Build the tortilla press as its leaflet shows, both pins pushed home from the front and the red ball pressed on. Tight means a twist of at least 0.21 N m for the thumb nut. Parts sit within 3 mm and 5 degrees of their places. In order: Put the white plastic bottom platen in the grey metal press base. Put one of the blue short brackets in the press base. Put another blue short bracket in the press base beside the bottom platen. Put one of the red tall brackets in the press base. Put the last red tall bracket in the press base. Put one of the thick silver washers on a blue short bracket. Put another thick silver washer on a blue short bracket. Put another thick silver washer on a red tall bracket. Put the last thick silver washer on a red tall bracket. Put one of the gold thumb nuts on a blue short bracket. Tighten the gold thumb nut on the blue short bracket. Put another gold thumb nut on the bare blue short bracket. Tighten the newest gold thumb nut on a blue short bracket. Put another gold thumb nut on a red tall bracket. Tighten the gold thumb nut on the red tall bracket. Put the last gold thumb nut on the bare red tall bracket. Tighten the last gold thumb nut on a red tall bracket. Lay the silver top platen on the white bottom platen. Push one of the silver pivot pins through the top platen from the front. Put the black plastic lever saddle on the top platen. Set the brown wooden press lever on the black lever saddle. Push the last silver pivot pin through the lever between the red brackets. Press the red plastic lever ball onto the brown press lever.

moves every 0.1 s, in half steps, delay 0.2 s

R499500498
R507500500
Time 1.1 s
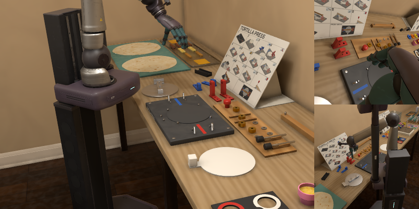C523 R512612680500600500582500443096t515488623i521606624m504606625r487607622l472604602e437520633

R524500505
R543498510
R557498516
R562498515
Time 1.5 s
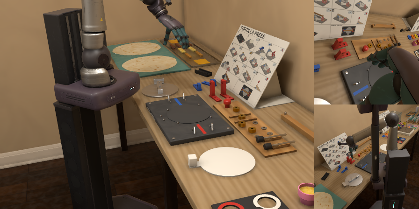C523 R515612681500600500582500443096t515488623i521606624m504606625r487607622l472604602e439520635

R557500516
R541500511
R522498506
hold
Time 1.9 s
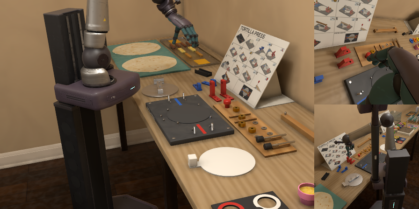C523 R525612684500600500582500443096t515488623i521606624m504606625r487607622l472604602e444521639

hold
hold
hold
hold
R496500498
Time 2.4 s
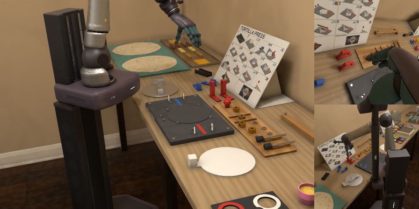C523 R527612684500600500582500443096t515488623i521606624m504606625r487607622l472604602e446522640

hold
R496498498
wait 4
Rr500498500
Ri501500500m501500500r500475500l501490505
Ri502500500m502500500r501445484l504460505
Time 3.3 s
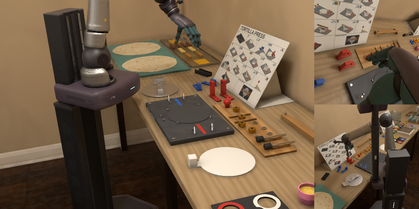C523 R526612684500600500582500443096t515488623i521606624m504606625r487607622l472604602e446522640

Ri502500500r502441459l507438483
Rr502462446l506448457
Rr501487462l503476456
Rr501499484l500498473
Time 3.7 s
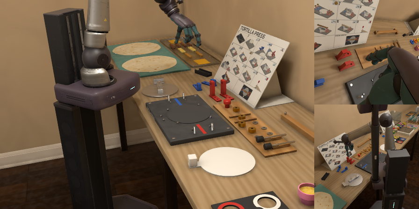C523 R526612684500600500582500443096t515488623i523605624m506606625r489545594l477550598e446522640

Rl500500493
R499500494r500500498l501500498
R501506474500498500500r500500499l501500498
R504514447500496500500l501500498
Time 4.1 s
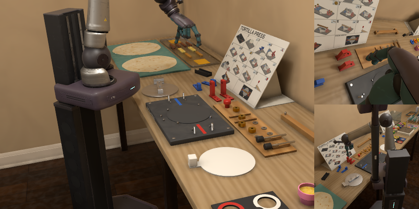C523 R526612684500600500582500443096t515488623i523606624m506606625r490540567l479538562e446522640

R510522413500492500500l500500499
R513528389500488500500
R516534371500486500500
R516536359502484499500t500507501i500491501m500493500
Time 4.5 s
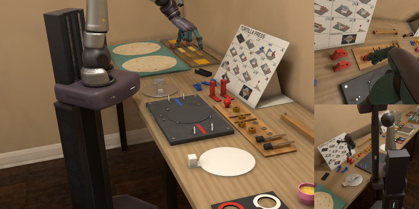C523 R528614675500600500584500445096t515488623i523606624m506606625r490540566l479538560e444521637

R518538354500482500500t500512501i500485501m500488500
R517538352500482500500t500514501i501486501m500488500
R514538351499482498500t500513500i501489500m500488500
R511538353499482498500t500513500i500489500m500488500
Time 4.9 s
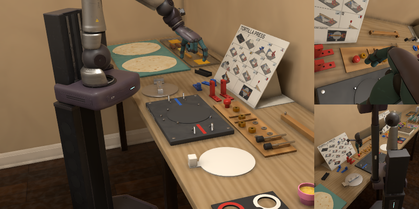C523 R531621651499600500589501454083t515497624i523593626m506597625r490540566l479538560e438520632

R505536359501480497500t500513500i500490500m500488500
R503534367500480500500t500506500i500496500m500489500
R501528384500484500500t500504500i500496500m500495500
R498522400499486498500t500503500i500497500m500496500
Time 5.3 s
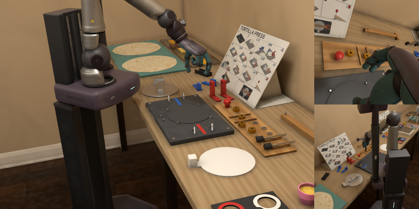C523 R533628626500600501593501464054t515513624i524581626m506583625r490540566l479538560e437520631

R497518414499488498500t500505499i500496499m500498499r500500499l500501499
R496516417499488498500t500502500i500499500m501499500r500501500
R496518417499488498500t500507499i500495499m500496499r500500499
R494520413500486500500t500499500i500501500m500500501r500500501e524506449
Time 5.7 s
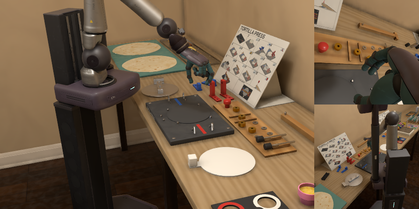C523 R533632609500600501596500472045t515517624i524577625m506577625r490540566l479539560e442521629

R492520410499486498500i500501500e522508446
R489520400499484498500e522512437
R485526382499482498500m500501500
R481530361500480500500
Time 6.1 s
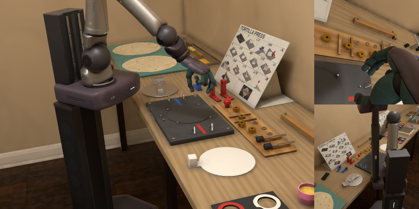C523 R533635595500600501598500480044t515517624i524577625m506577626r490540566l479539559e446522621

R476532353500480500500
R472532350500480500500
R469530352499480498500
R467532353499480498500
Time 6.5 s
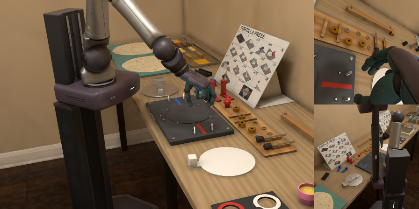C523 R529641568500600501600500492046t515517624i524577625m506578626r490540566l479539559e449527600

R465532354499482498500
R467530358500482500500
R469528366500484500500
R472524382498488501500
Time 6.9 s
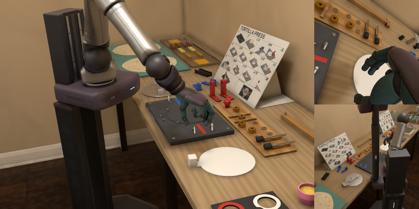C523 R524646546500600501600500502046t515517624i524577625m506578626r490540566l479539559e449533587

R476522401497490499500e509548444
R482520428499492498500e509540456
R489524453500494500500e508534466
R493522476e503524477
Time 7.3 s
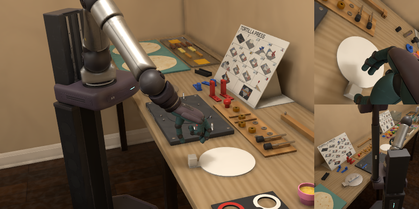C523 R520651526500600500599500510046t515517624i524577625m506578626r490540566l479539559e450543574

R498514492
hold
hold
hold
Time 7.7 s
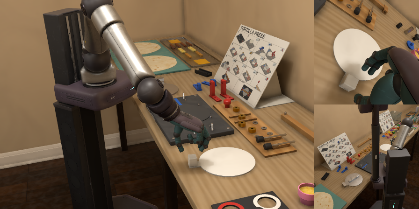C523 R519654521500600501599500512046t515517624i524577625m506578626r490540566l479539559e451548569

hold
hold
R499498503
R500498504
hold
R499498503
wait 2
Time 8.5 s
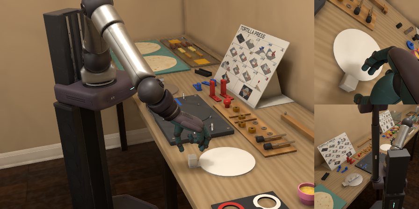C523 R519654521500600501599500512046t515517624i524577625m506578626r490540566l479539559e451547569

R499500503
R500504507
R500508509
R501510511
R500510509499500498500
R500510509
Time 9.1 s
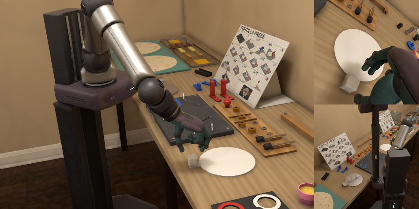C523 R519655522500600501599500512046t515517624i524577625m506578626r490540566l479539559e451548569

R500512507
R501512506
R500512504
R500512504
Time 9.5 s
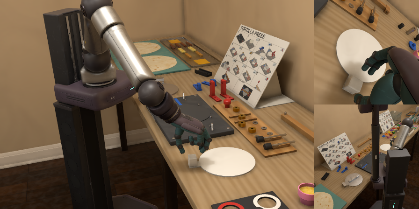C523 R520657523501600500599499512046t515517624i524577625m506578626r490540566l479539559e450548568

R500512504
R499514503
R499514503
R499514503
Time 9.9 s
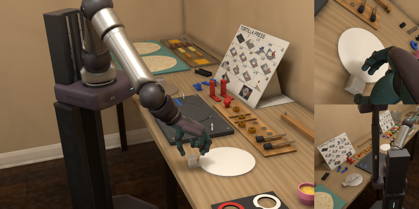C523 R520660524501600500599499512046t515517624i524577625m506578626r490540566l479539559e451549568

R499512503
R498512501
R498512501
R498512501
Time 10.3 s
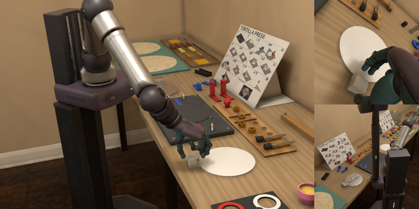C523 R520662524501600500599499512046t515517624i524577625m506578626r490540566l479539559e451551566

R499512503
R498512501
R498514501
R498514501
